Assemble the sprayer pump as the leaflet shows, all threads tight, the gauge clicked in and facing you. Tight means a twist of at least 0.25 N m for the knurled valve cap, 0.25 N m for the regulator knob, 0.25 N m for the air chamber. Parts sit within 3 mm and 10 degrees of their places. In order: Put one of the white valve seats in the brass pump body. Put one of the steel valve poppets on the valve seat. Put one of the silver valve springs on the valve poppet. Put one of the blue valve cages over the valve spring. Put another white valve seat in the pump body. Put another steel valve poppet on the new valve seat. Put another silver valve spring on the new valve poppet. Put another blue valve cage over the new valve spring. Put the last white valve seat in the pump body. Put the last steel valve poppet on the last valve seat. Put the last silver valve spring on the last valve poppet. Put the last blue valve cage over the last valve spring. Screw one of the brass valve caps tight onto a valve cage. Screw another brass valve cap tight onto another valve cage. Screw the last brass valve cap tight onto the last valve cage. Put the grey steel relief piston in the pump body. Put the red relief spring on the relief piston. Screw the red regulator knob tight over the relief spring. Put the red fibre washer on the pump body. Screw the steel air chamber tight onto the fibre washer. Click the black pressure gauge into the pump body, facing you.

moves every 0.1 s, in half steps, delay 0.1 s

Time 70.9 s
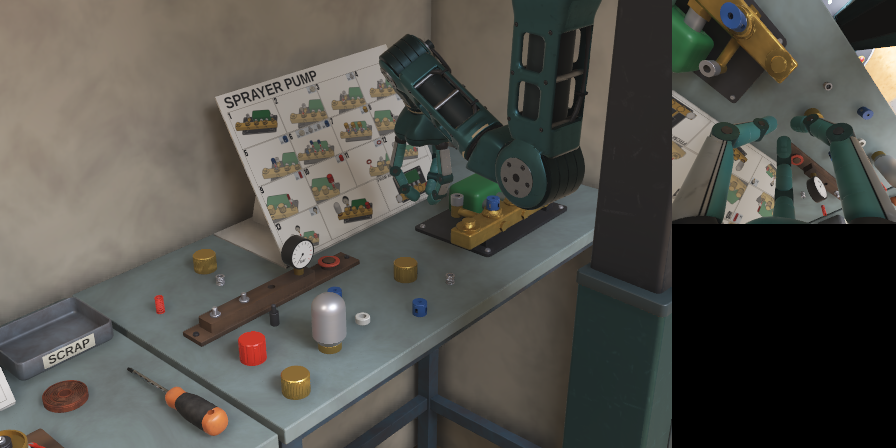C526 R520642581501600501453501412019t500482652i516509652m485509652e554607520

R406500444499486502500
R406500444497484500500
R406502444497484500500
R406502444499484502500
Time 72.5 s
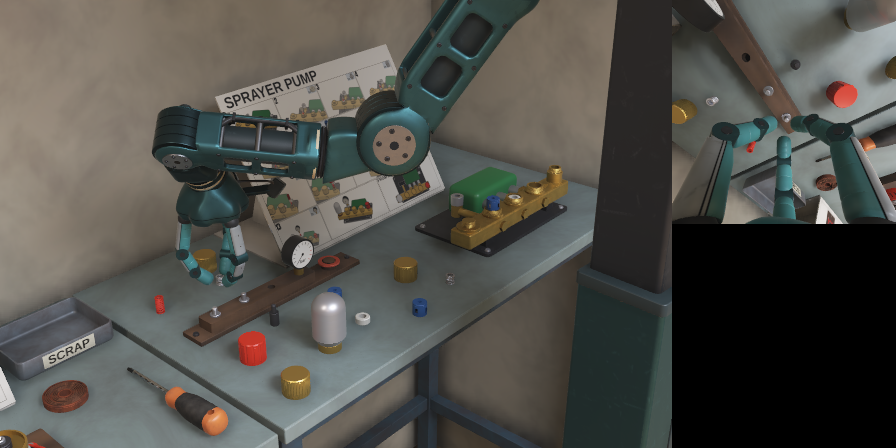C526 R445651535501600500472500404019t500482652i516509652m485509652e505592519

R494506495
hold
R502500501
hold
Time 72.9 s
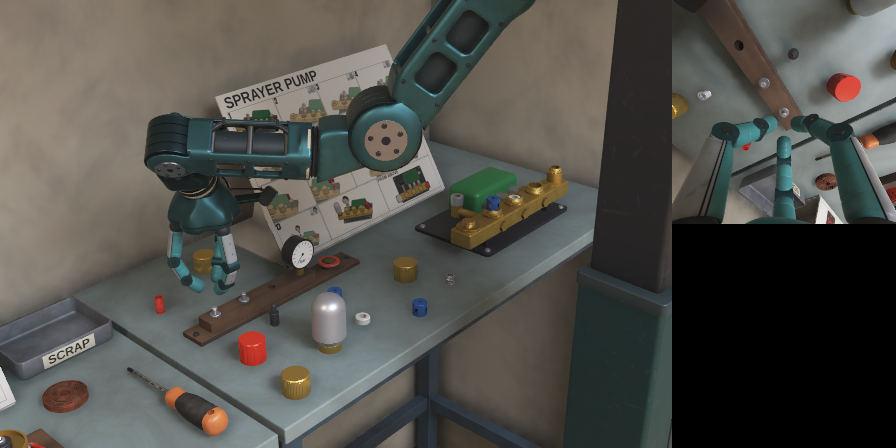C526 R444652534500600500472500404019t500482652i516509652m485509652e505591519

R500510500
R500526500
R500536500
R500540500
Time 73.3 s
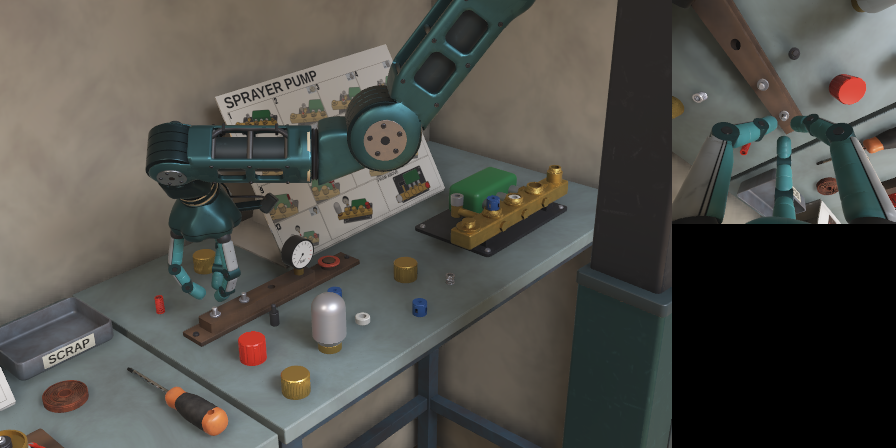C526 R444657534500600500472500404019t500482652i516509652m485509652e504591519

R500534500t500505500i496498500m504498500
R500522500
R500512500t500505500
Rt500505500i496498500m504498500
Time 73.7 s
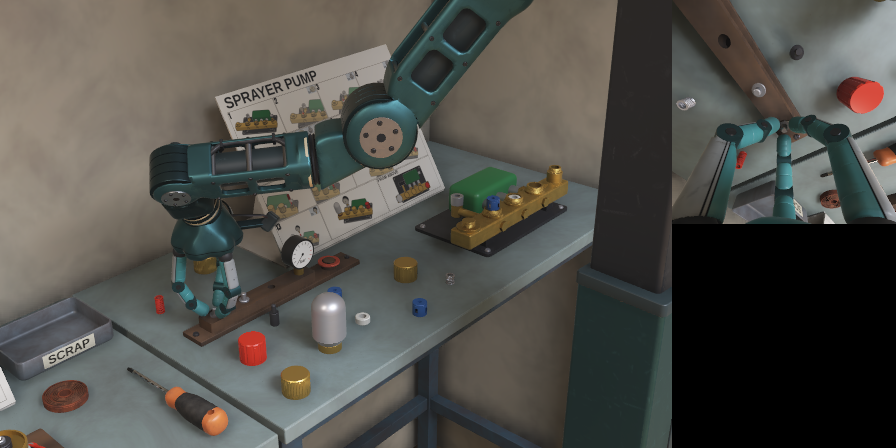C526 R444662534500600500472500404011t500486652i512507652m488507652e503590519

Rt500505500i496498500m504498500
Rt500505500i496498500m504498500
Ri496497500m504498500
Rt500503498i497498498m503498498
Rt500506496i492496495m507496495
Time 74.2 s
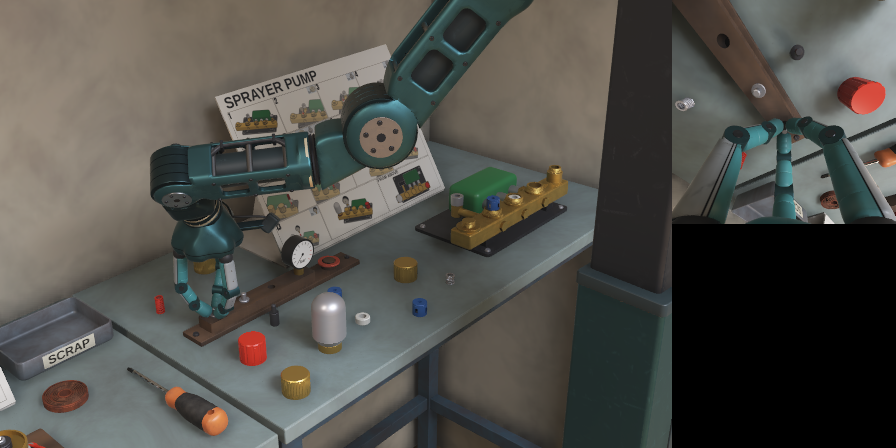C526 R444662534500600500472500404005t500490653i510506653m490506653e503590519

Rt500509494i489493492m511494492
Rt500508495m511494493
Rt500507496i490494494m510494494
hold
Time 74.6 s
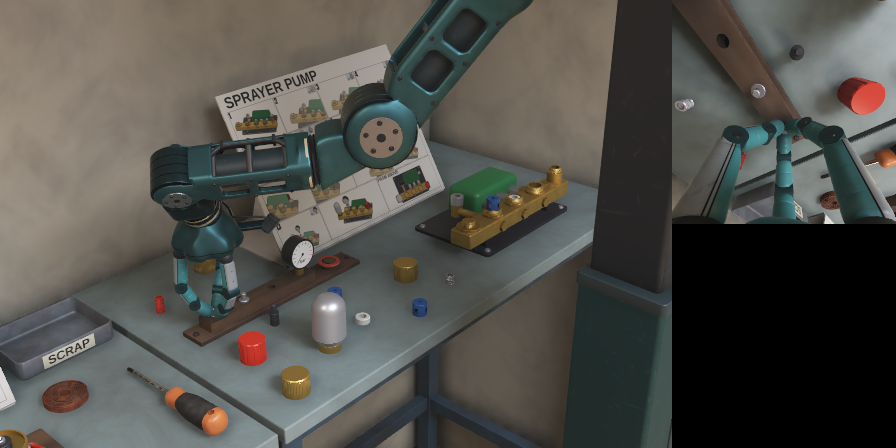C526 R444662534500600500472500404003t500491651i509505652m491505652e503590519

R500494500
R500482500
R504472501
R511462506
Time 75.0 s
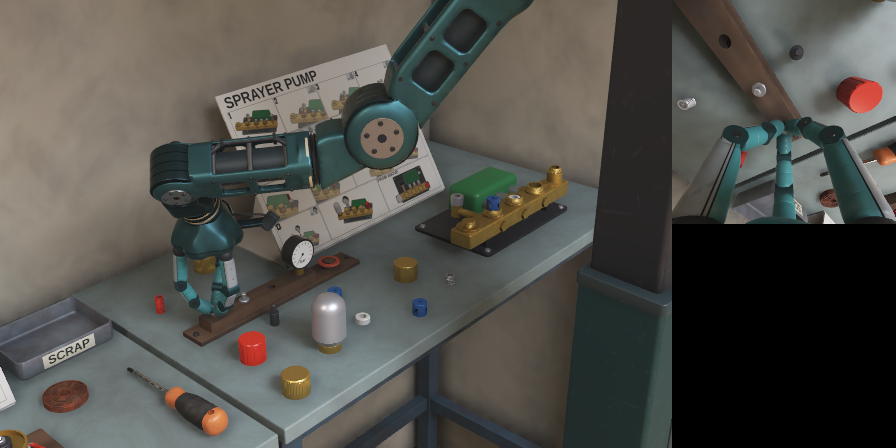C526 R444660534500600500472500404003t500491651i509505652m491505652e504591519

R526458516
R546458529
R567462541
R582468551501498498500
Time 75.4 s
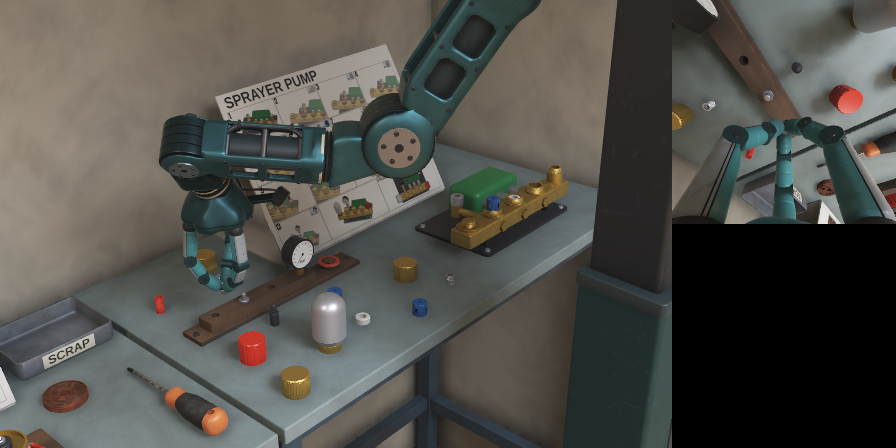C526 R451651539500600500472500404003t500491651i509505652m491505652e514597521

R591474556
R593476557
R593478557
R591480556500502500500
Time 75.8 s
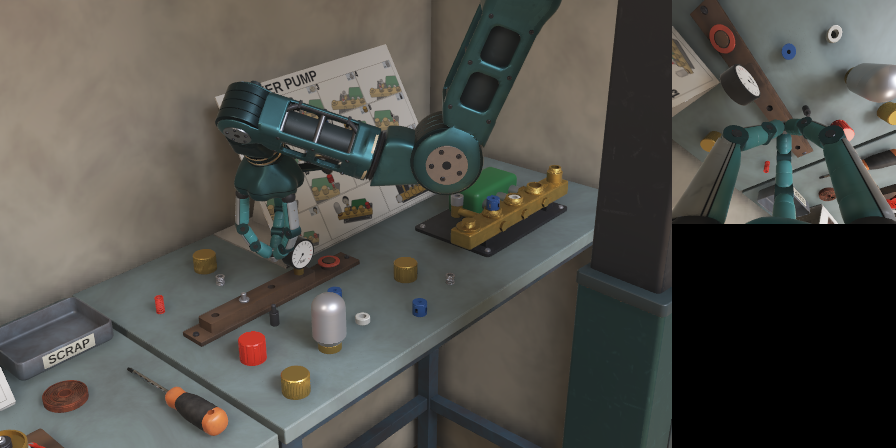C526 R471645551500600500473500404003t500491651i509505652m491505652e531604524

R593486557500506500500
R593492557501510498500
R593496557501512498500
R593498557501514498500
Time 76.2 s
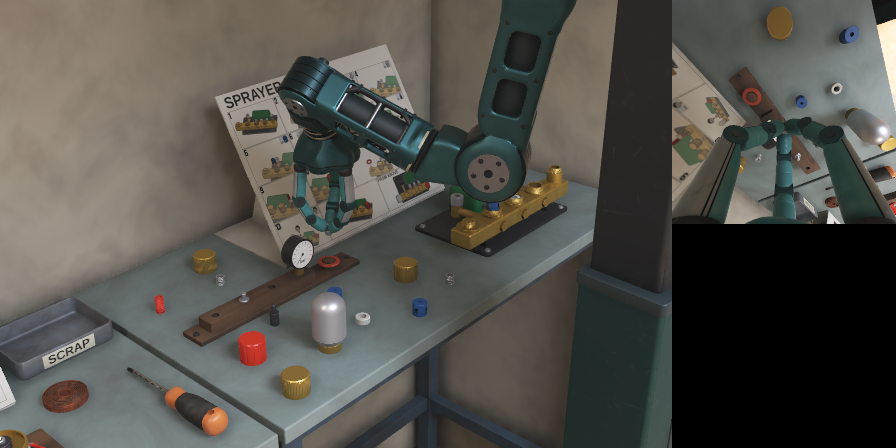C526 R491642563499600500468499405003t500491651i509505652m491505652e545606524

R593500557501516498500
R593500557501516498500
R591500559501516498500
R591502559501516498500
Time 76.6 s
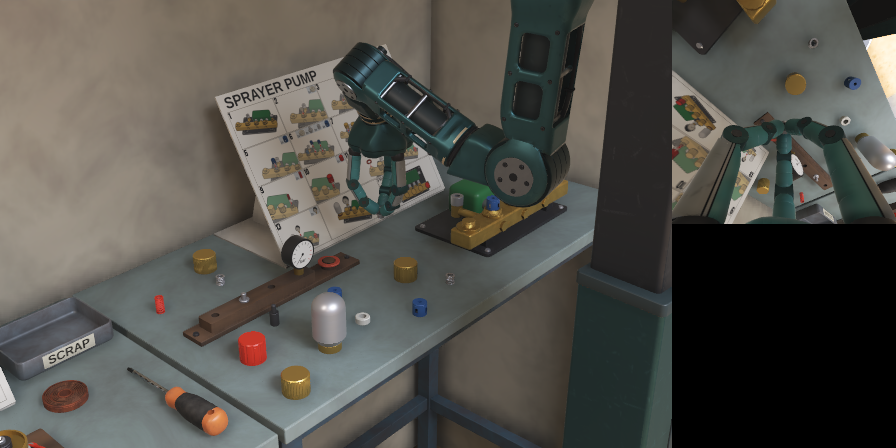C526 R512642575499600499457499410003t500491651i509505652m491505652e553607521

R591502559501514498500
R591500559501514498500
R591500559501512498500
R591500559501512498500
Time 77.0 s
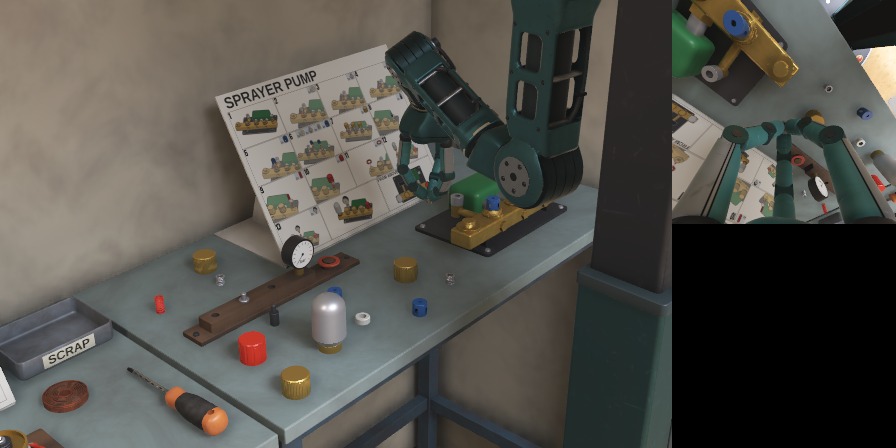C526 R532642588499600499447499415003t500491651i509505652m491505652e554607520

R591500559503510497500
R593500560503510497500
R591502559503510500500
R588506556501510498500
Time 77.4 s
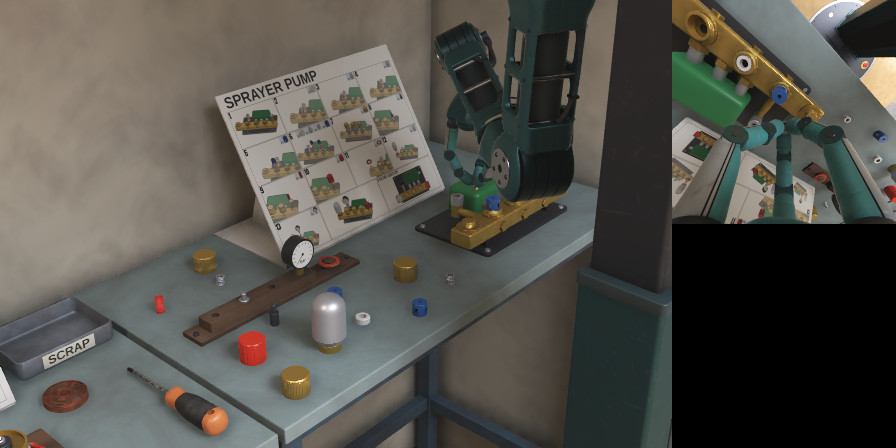C526 R552642600500600499441499419003t500491651i509505652m491505652e553606526

R573510546501508498500
R546514532
R523514519501502498500
hold
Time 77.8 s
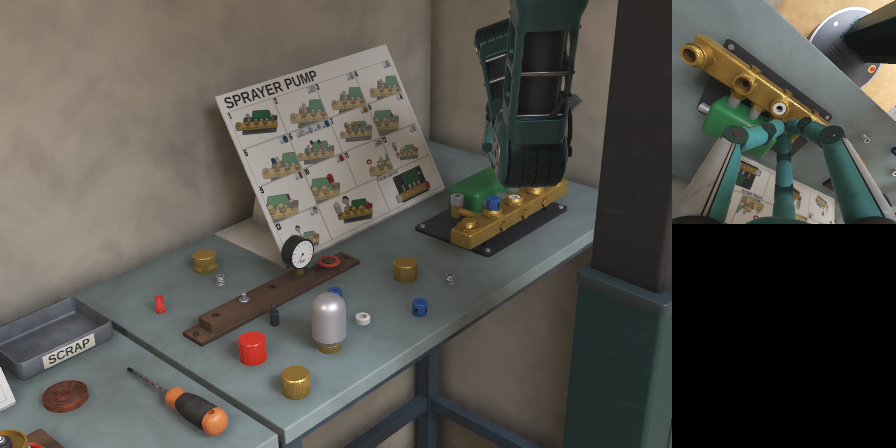C526 R566644609500600500437499422003t500491651i509505652m491505652e554606532

hold
hold
R500500500
R502502501
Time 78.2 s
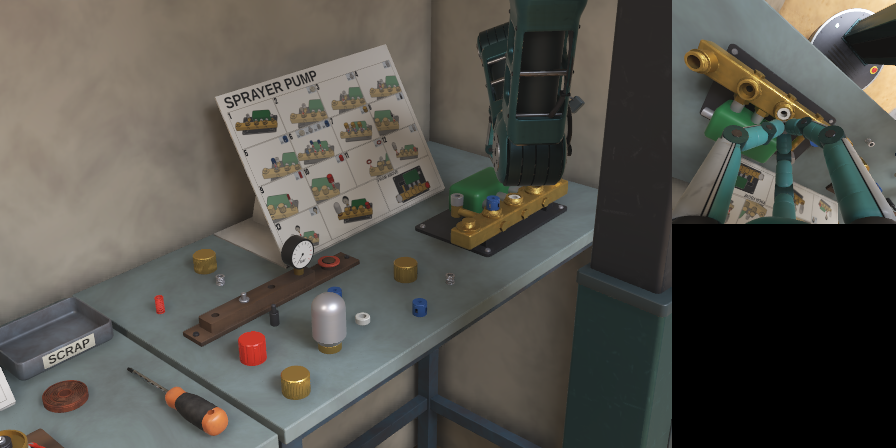C526 R567645609500600500437500422003t500491651i509505652m491505652e554606532

R502516501
R500530500
R498530499
R500524500
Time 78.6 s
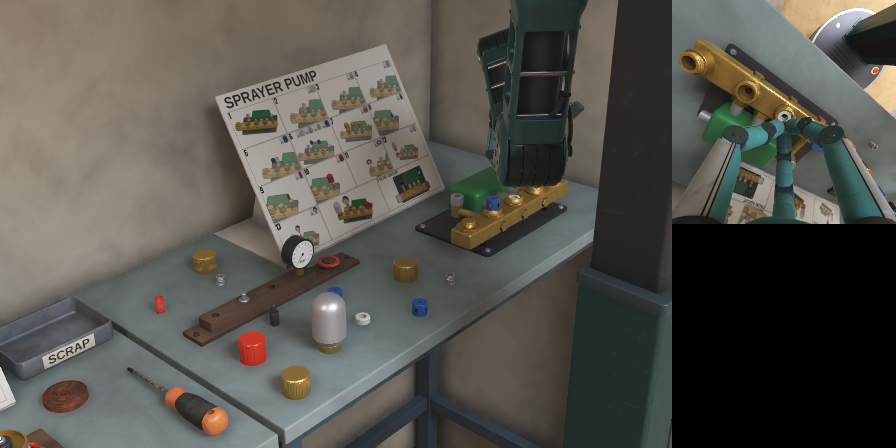C526 R567649609500600500437500422003t500491651i509505652m491505652e554606531

R500518500
R500512500t500506497i489494493
R500508500
R500508500
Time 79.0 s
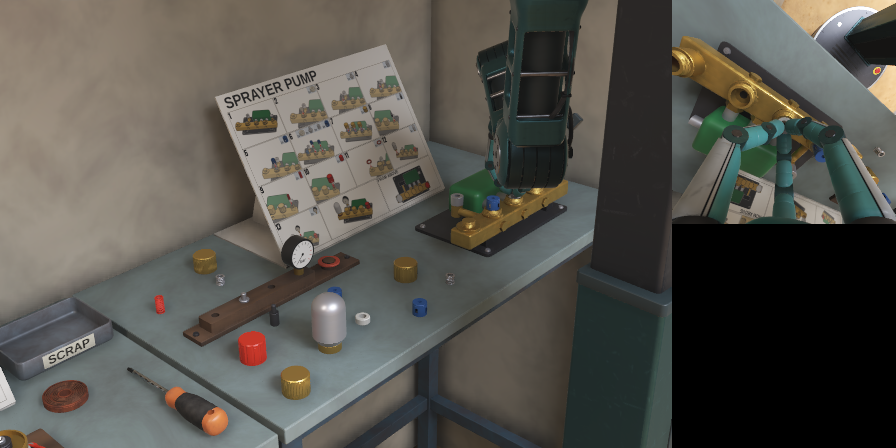C526 R567653609500600500437500422003t500491652i509505652m491505652e554606531

hold
hold
Rt500505498i492496496m508495496
Rt500502500i497499499m503498499
Rt500499500i501500500m499500500
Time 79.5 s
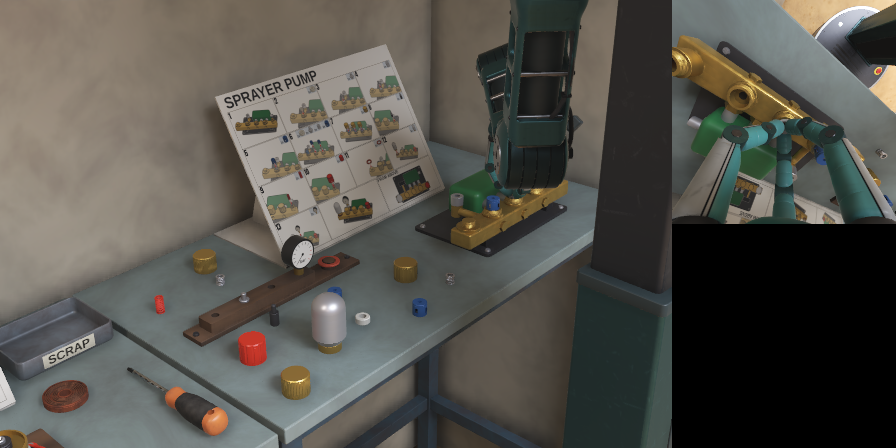C526 R567653609500600500437500422003t500491652i509505652m491505652e554606530

Rt500498500i501501500m499501500
Rt500497499i501501499m498501499
Rt500497500i502501500m498501500
Rt500497500i503501500m497502500
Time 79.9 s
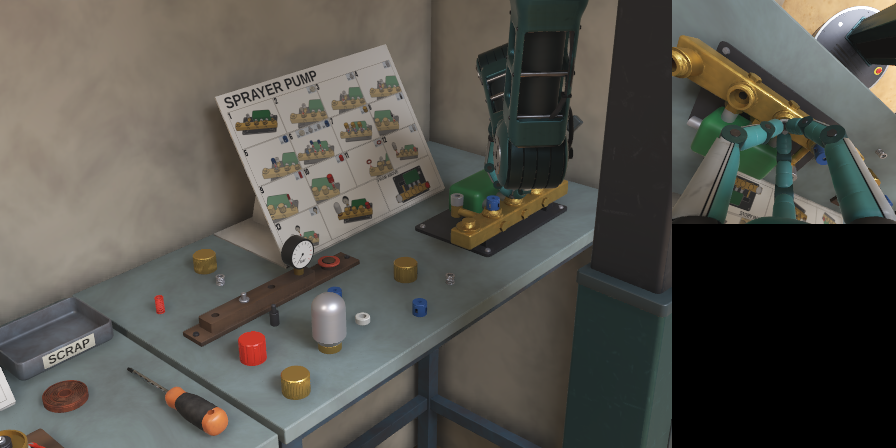C526 R567653609500600500437500422006t500489651i510506652m490506651e554606530

hold
R500498500t500497501m497502501
R500484500i503502501
R496470499t500496500i504502500m496502500
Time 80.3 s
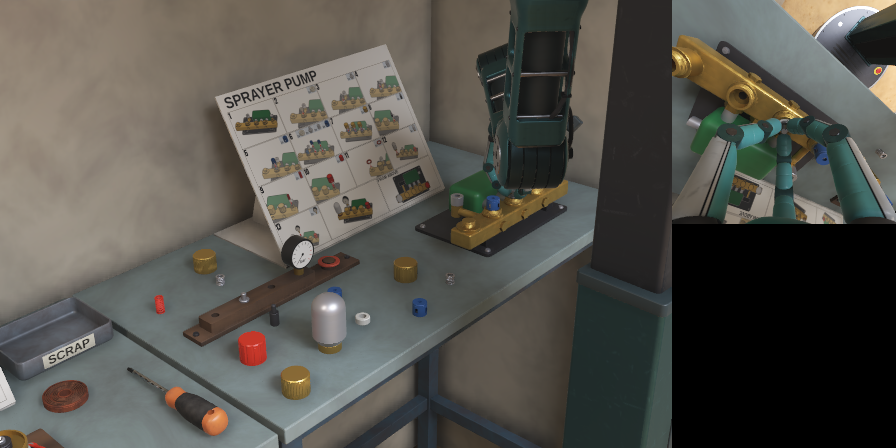C526 R567653609500600500437500422012t500486652i512507652m487507652e554606531

R479466494500496500500t500493500i506504500m494503500
R460470486500492500500t500493500i505503500
R432476476500488500500t500495501i504502501m496502501
R409482470500486500500
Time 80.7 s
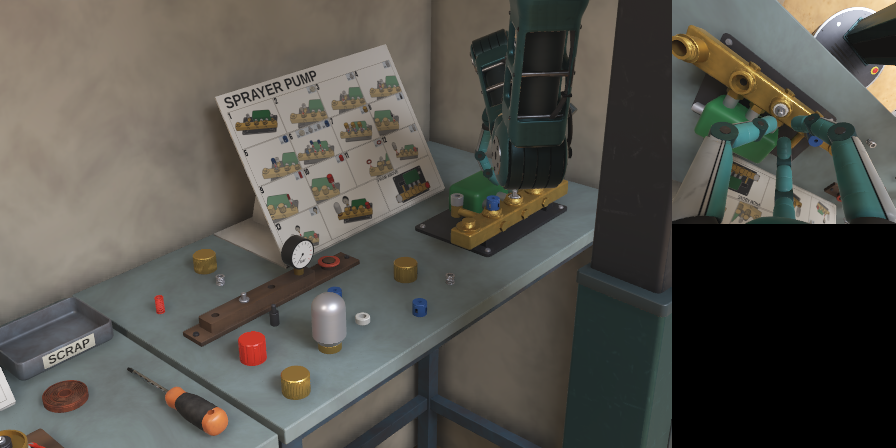C526 R560646607500600500440501420025t500479652i518510652m482510652e553606529

R398488466499484502500
R397490465499482502500
R397492465499482502500
R396494467499482502500
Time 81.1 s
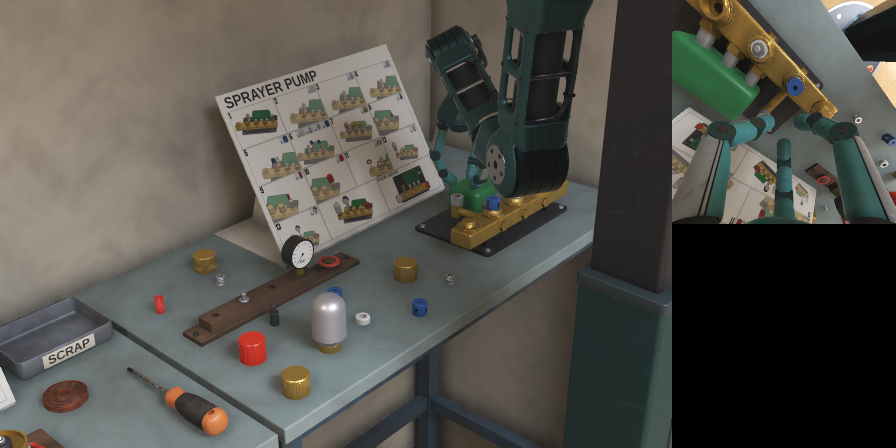C526 R538643600501600501451501413027t500478653i519511653m481511653e551607526

R394496465499484502500
R394498466499484502500
R394498466499484502500
R394500466499484502500
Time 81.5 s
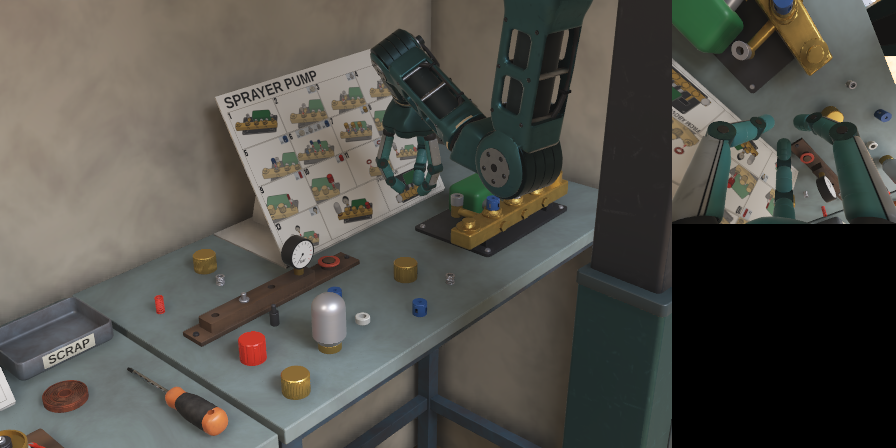C526 R516642592501600501462501408027t500478653i519511653m481511653e547606528

R394500466499484502500
R396500467499482502500
R397500465499484502500
R395500464499486502500
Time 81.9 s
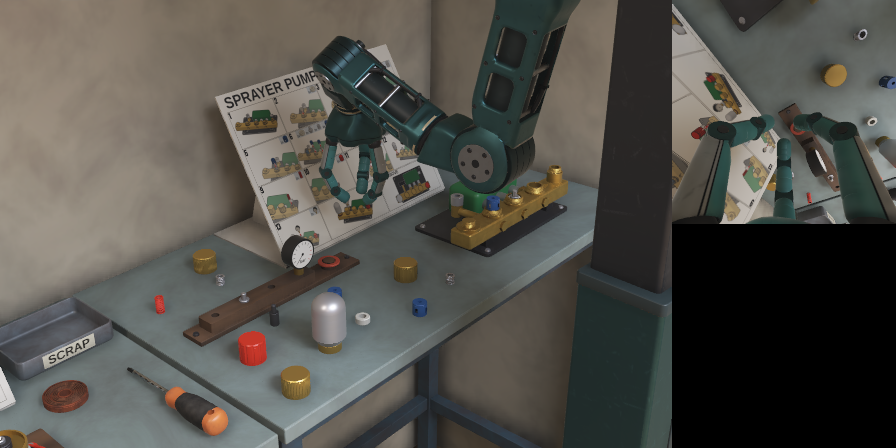C526 R492642585501600501474501403027t500478653i519511653m481511653e537604531

R394500466499488502500
R396500467499492502500
R396500467499494502500
R398500466499496502500
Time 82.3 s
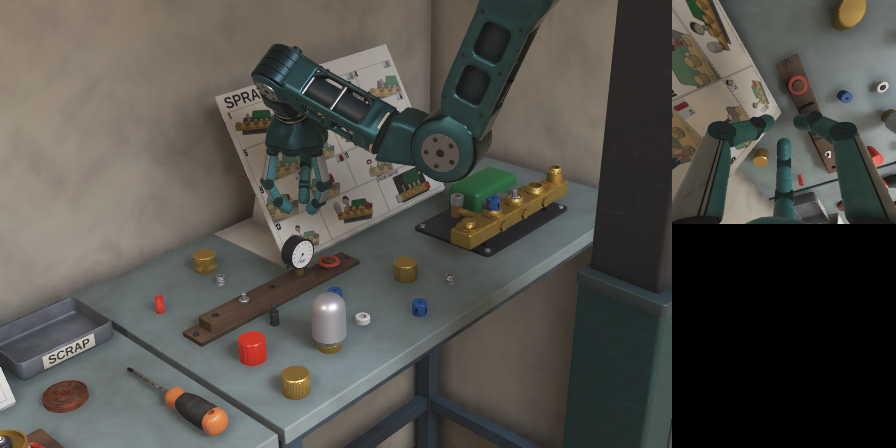C526 R469642577501600500481500402027t500478653i519511653m481511653e522599534

R406502467499496502500
R417508472
R434518477500498503500
R450530482500498503500
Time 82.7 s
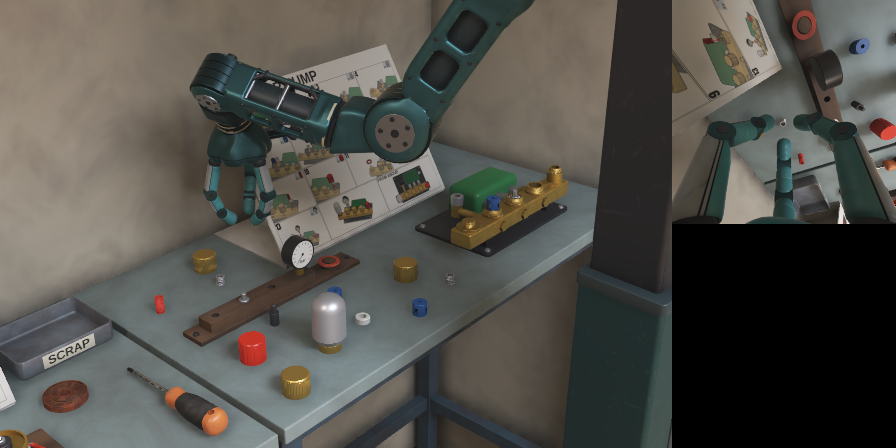C526 R450644571501600500484500401027t500478653i519511653m481511653e508592534

R463544488
R474554491
R485550496
R494540498
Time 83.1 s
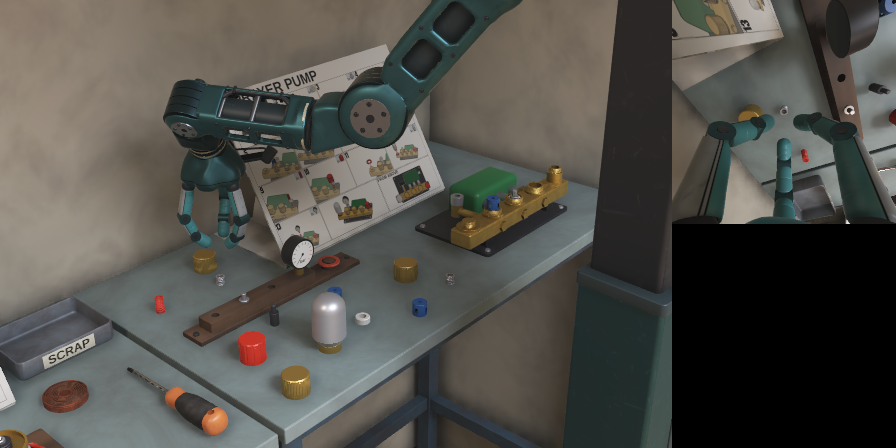C526 R442654568500600500485500401027t500478653i519511653m481511653e502588534

R498524499
R500506500500498500500
hold
hold
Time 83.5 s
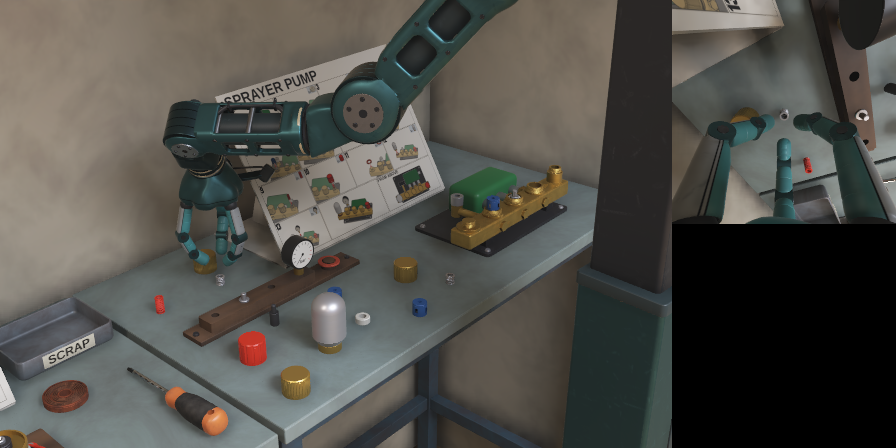C526 R442658568500600500485500401027t500478653i519511653m481511653e502588534

R500516500
R500534500
R500540500
R500538500t500503500i497499500m503499500
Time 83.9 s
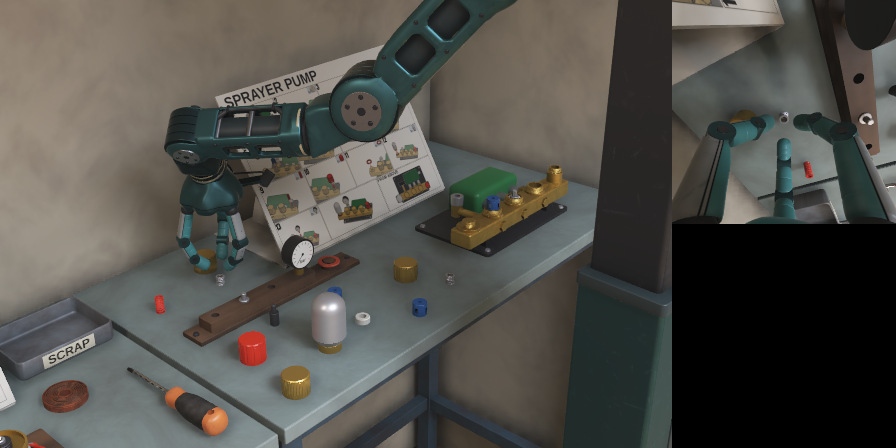C526 R442663568500600500485500401027t500478653i519511653m481511653e500586535

R500528500t500505500i496497500m504497500
R501516498t500505500
R501508498t500505500i495497500m505497500
Rt500505500i495497500m505497500
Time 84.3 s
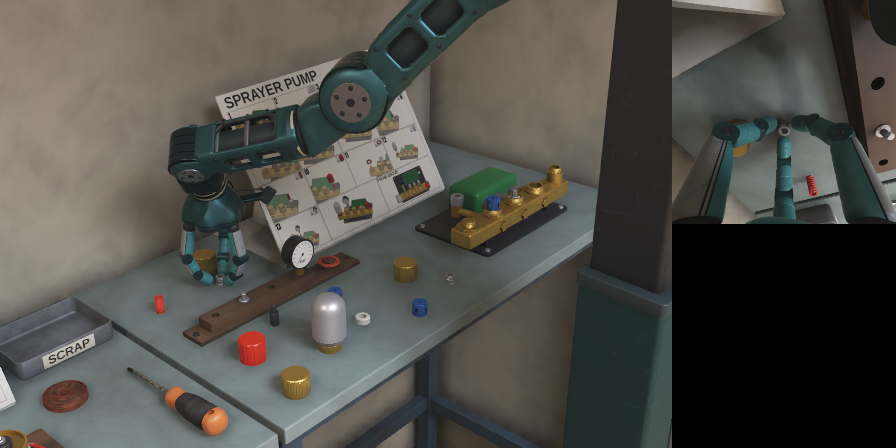C526 R442668568500600500485500401018t500483653i515509653m485509653e498584535

Rt500505500i495497500m505497500
Rt500505500i495497500m505497500
Rt500503498i496498497m504498497
R500500500t500506497i492495495m508495495
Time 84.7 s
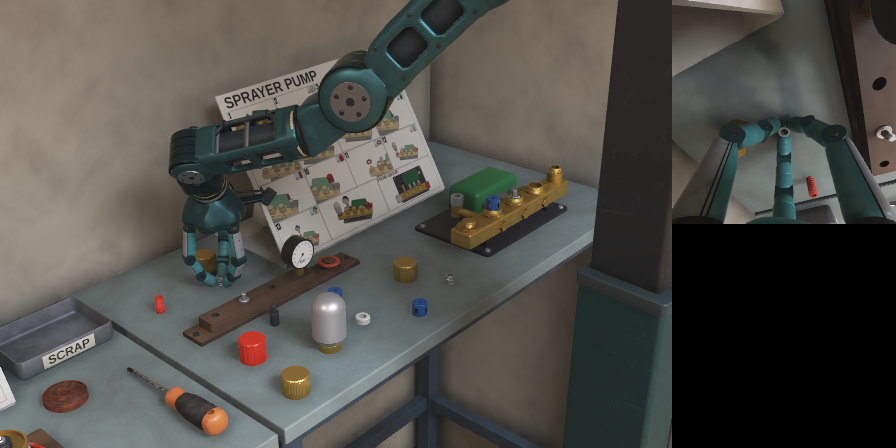C526 R442668568500600500485500401011t500486654i512507654m488507654e498584535

Rt500509495i488493492m512493492
hold
hold
R502486501t500508496i489494494m511494494
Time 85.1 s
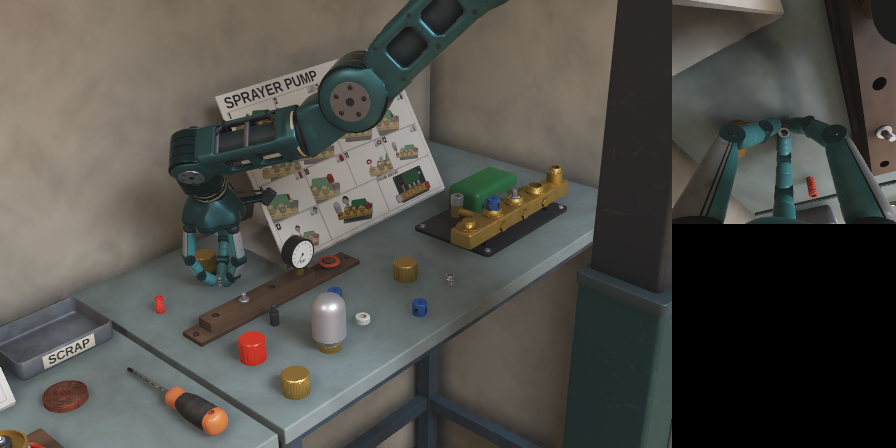C526 R442668568500600500485500401010t500487652i512507652m488507652e498584535

R504470501
R519456502
R536446506500498500500
R559440509500496500500
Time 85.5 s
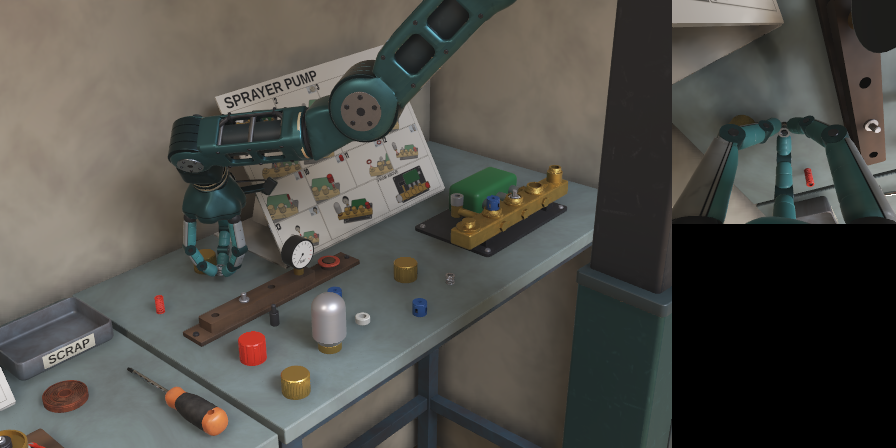C526 R444661568500600500486500401010t500487652i512507652m488507652e506591533

R575438512500496500500
R584440514500496500500
R585442515500494497500
R584444517500494497500
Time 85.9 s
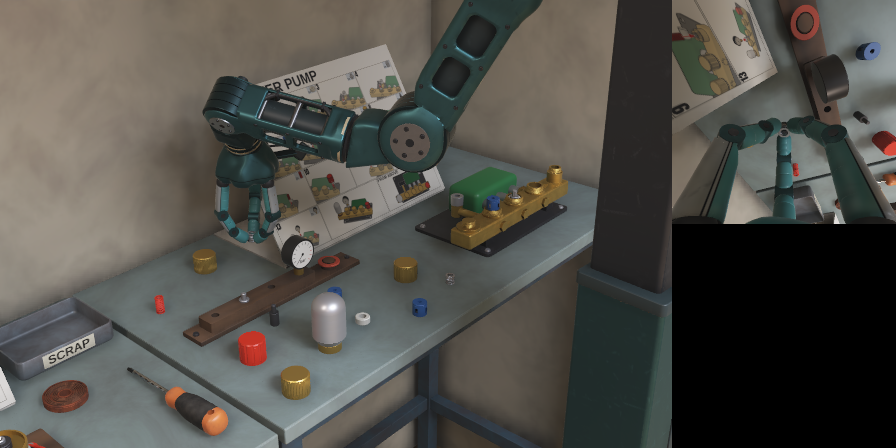C526 R460647571499600500489500401010t500487652i512507652m488507652e522600532

R580448516500496497500
R573454521498496499500
R563462528500494500500
R554470538501494498500
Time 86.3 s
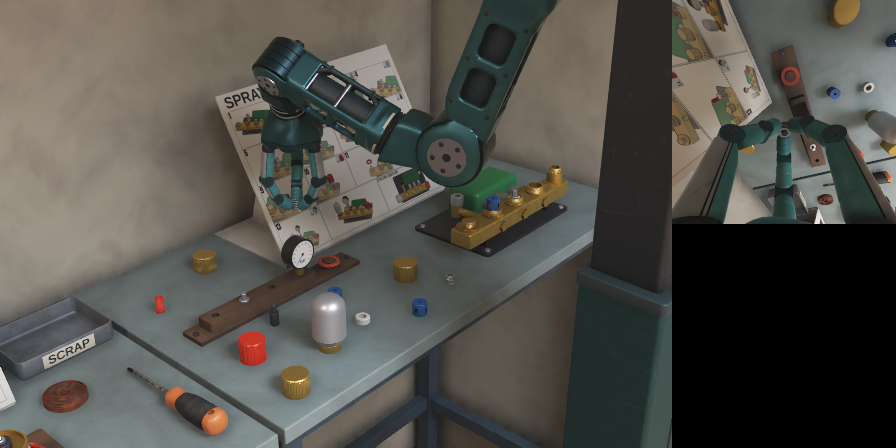C526 R477636575499600500493500400010t500487652i512507652m488507652e532603531

R547476546500494497500
R539484557498494499500
R530492568501492498500
R527496578501492498500
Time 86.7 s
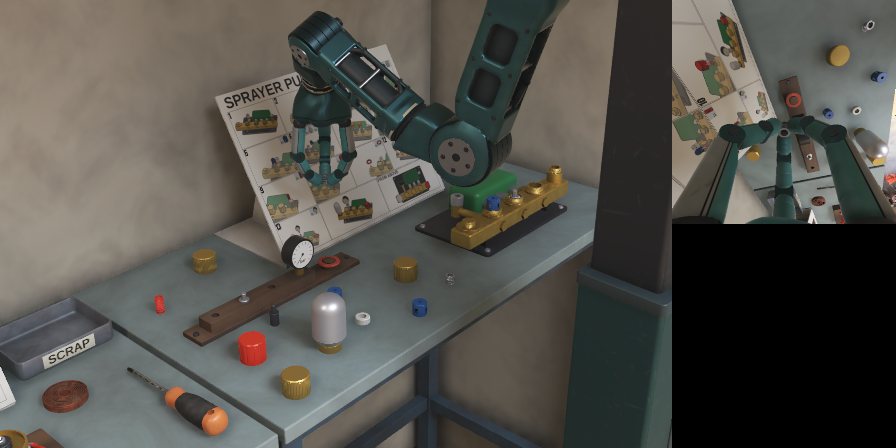C526 R487632586500600499498499400010t500487652i512507652m488507652e534603535

R524498581500492500500
R518500566502494501500
R512500543
R506498521
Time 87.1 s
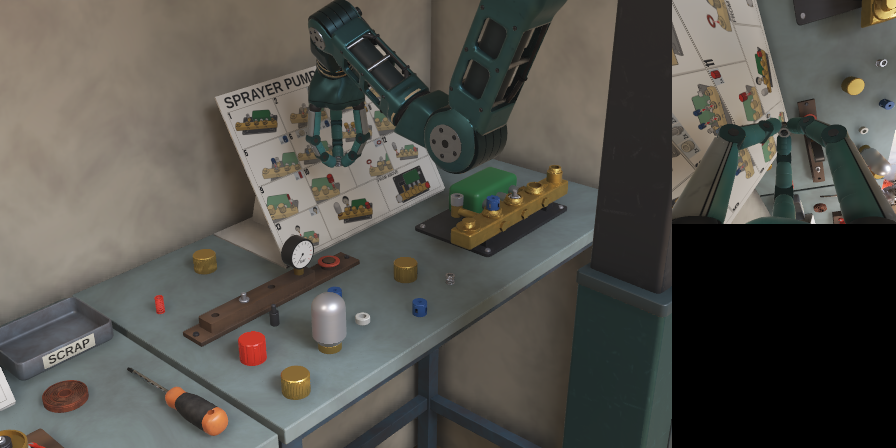C526 R491632601500600500503500400010t500487652i512507652m488507652e534602541

hold
hold
hold
B499500500
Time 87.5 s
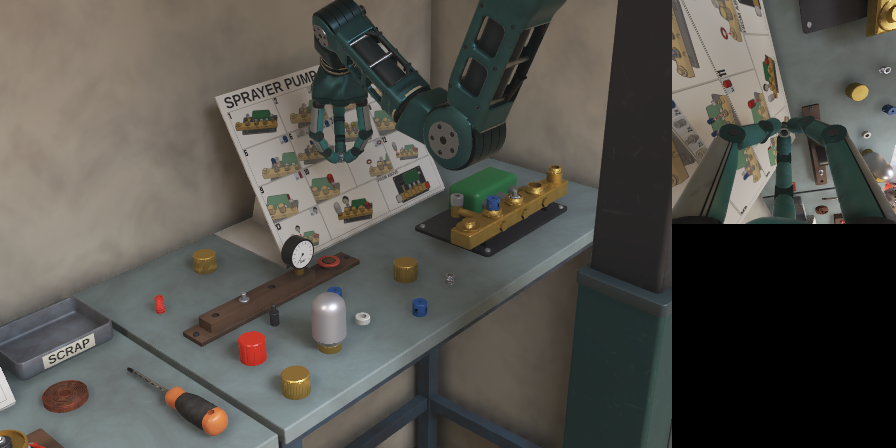C526 R492631603500600500503500400010t500487652i512507652m488507652e534602541

B491500500
B477500500
B463500500
B452500500
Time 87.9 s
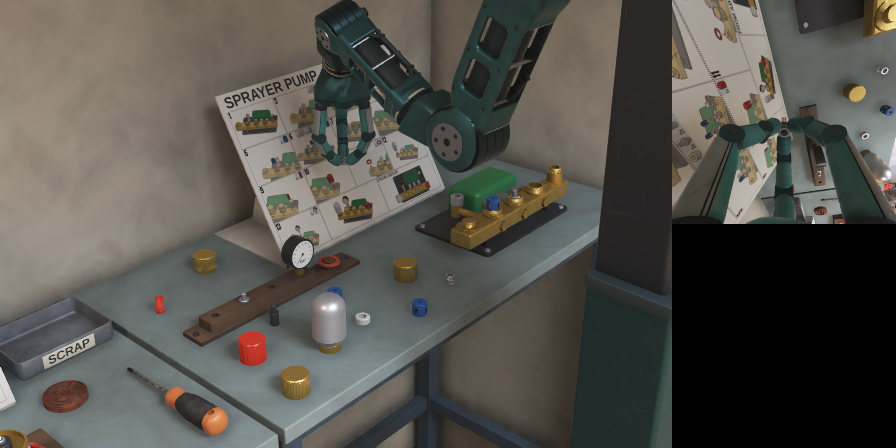C526 R495632599500600500503500400010t500487652i512507652m488507652e540602535

B446500500
B447500500
B453500500
B465500500
